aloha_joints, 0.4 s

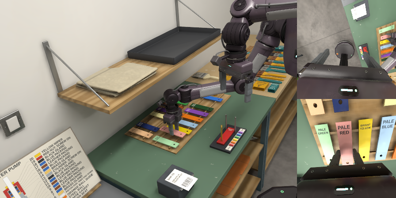R joints 23 10 23 65 -8 -90 49, 537 -431 52, 0 0 -100, -91 -41 0, 39. L joints 131 2 -116 75 -78 45 159, 512 -6 446, 0 0 -100, 0 -100 0, 110. Torso joints 866. Base. Camera 1116 641 909, -35 -81 -47, -88 45 -13
[2.284, 0.029, -2.030, 1.315, -1.367, 0.792, 2.767, 1.00, 0.402, 0.180, 0.403, 1.136, -0.148, -1.568, 0.859, 0.35, 0.866, 0.000, 0.000, 0.000]

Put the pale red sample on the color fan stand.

[2.284, 0.030, -2.029, 1.316, -1.367, 0.792, 2.768, 1.00, 0.216, 0.093, 0.349, 1.550, 0.041, -1.781, 1.111, 0.01, 0.866, 0.000, 0.000, 0.000]
